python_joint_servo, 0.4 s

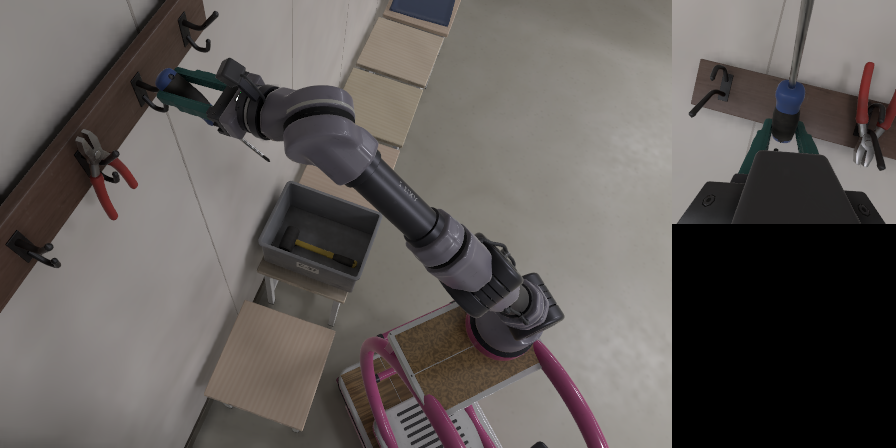R joints -88 34 -79 36 -125 -63 13, 651 509 1734, 77 57 -28, -62 77 -16, 33. Camera 125 545 2287, 38 -25 -89, -42 -91 8
arm.servo_j([-1.542, 0.601, -1.386, 0.620, -2.186, -1.101, 0.226])
arm.gripper.move(0.033)

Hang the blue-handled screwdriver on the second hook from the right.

arm.servo_j([-1.547, 0.609, -1.389, 0.638, -2.187, -1.079, 0.213])
arm.gripper.move(0.027)
